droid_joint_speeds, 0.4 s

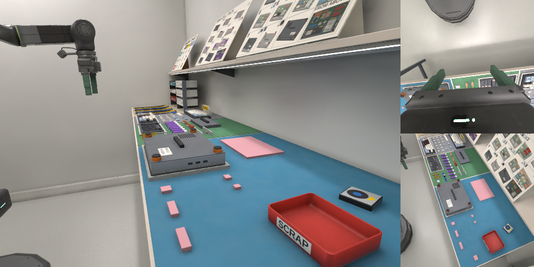R joints -22 22 62 0 96 24, 530 117 217, 0 0 -100, 3 100 0, 110. Torso joints 257. Base. Camera 696 -873 256, 27 93 -24, 96 -28 -3

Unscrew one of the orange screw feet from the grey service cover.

[0.00, 0.00, 0.00, 0.00, 0.00, 0.00, 0.00, 0.000, 0.191, -0.150, 0.002]
